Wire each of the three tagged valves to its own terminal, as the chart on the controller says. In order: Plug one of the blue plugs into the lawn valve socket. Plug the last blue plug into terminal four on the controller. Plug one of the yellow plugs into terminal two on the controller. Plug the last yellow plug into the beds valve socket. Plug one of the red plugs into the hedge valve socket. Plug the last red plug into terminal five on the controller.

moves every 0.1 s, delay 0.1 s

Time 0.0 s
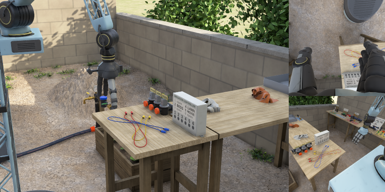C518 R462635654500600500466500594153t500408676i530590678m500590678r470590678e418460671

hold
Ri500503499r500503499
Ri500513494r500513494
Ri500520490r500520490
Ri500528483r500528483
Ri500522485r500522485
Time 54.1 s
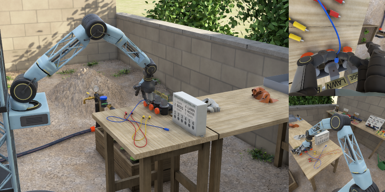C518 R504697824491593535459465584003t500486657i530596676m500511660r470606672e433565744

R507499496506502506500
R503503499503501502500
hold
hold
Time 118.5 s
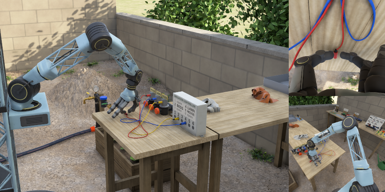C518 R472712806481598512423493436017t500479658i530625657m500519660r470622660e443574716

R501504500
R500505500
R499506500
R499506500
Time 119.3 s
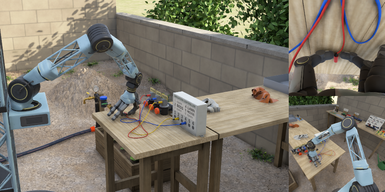C518 R472717806482598512422493438016t500480657i530625657m500519660r470621660e444576717

Rt500499501
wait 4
Rr500504497
Rt500503500m500496500
R500501500t500505500m500495500
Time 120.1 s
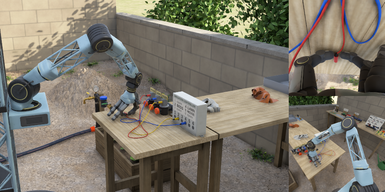C518 R472717806482598512422493438016t500480658i530625657m500519660r470622660e444576717

Rm500495500
Rt500504500m500495500
Rm500495500
Rt500500501m500495500
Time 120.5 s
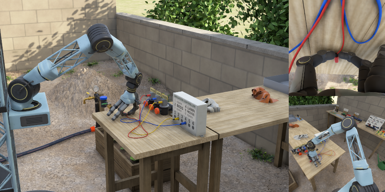C518 R472717806482598512422493438008t500484657i530625657m500514660r470625657e444576717

Rt500498501m500495500
Rt500498500m500494499
Rt500499500m500498499
Rt500503499i500498502m500495497r500498502
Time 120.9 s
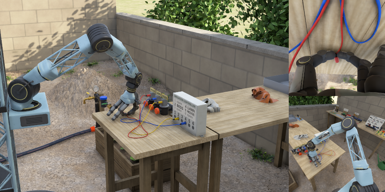C518 R472717806482598512422493438004t500483658i530625657m500510661r470625657e444576717

R500500500t500506498i500494505m500492495r500493506
R500493500t500507497i500493506m500490494
R502483499500501500500t500506498i500492506m500491495r500493506
R507468494499504500500t500503499i500492506m500495497r500492506
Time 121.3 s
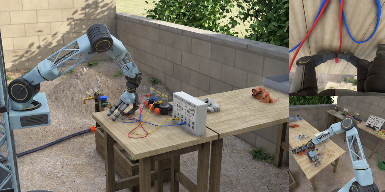C518 R472716806482598512422493438002t500484657i530621660m500510661r470621660e444575717

R513457488499508501500i500492506r500492506
R521453481499513502500i500492505m500494497
R529456474498518504500i500492505r500495503
R535462469498521505500r500497502
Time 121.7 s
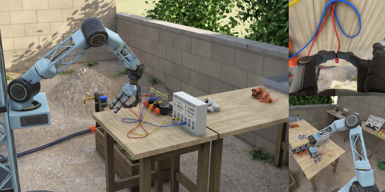C518 R477699802483598513415492448002t500485657i530611668m500510661r470611668e438567712

R538468466498522504500i500497502
R541474463498523504500t500503499i500499500r500499500
R542479462499523505500i500502499r500501499
R544484461499523505500i500503498
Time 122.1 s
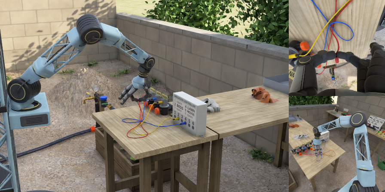C518 R493685788481597516404485478002t500485657i530605671m500510661r470608670e434563705

R544488460500524504500i500504498
R544492460500524504500
R544496459500524504500i500502499
R545500459501524504500
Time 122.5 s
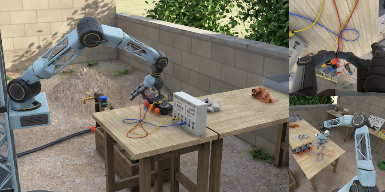C518 R511679772481596523403478512002t500485658i530610669m500510661r470609669e435566698

R545503460501524504500
R544508460502524504500
R543513461502524504500r500501499
R542519462502524503500
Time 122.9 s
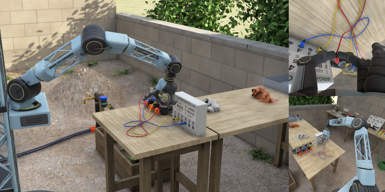C518 R531680755484594531415471544002t500485658i530610668m500510661r470609669e441575693

R540525463502523502500
R536534468503522502500
R531541472503520502500
R522543481502514501500
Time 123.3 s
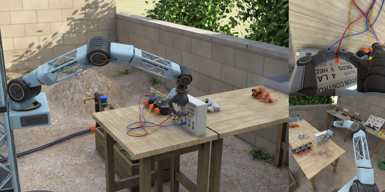C518 R546688741489592537433466566002t500485658i530610668m500510661r470610668e448589689

R512539489501508499500
R505528496
R501518499
R500509501
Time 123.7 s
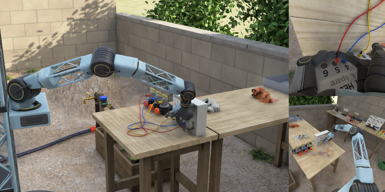C518 R555705734495591541447462576002t500485658i530610668m500510661r470610668e452600686

Ri500498501r500497502
Ri500497502r500495503
Ri500496502r500494503
Ri500496502r500495503
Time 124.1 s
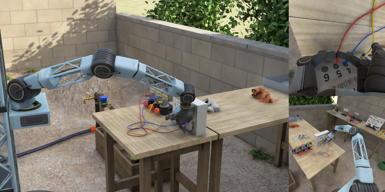C518 R555709734495591541447463576002t500485658i530609669m500510661r470608669e452601686

R502499499i500496502
R504497498i500497502
R505497498r500499501
R505498500
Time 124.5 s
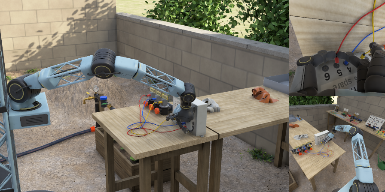C518 R556708734495591541447463576002t500485658i530604672m500510661r470604672e453602686

R505499501
R505500503
R505499503
R503499504
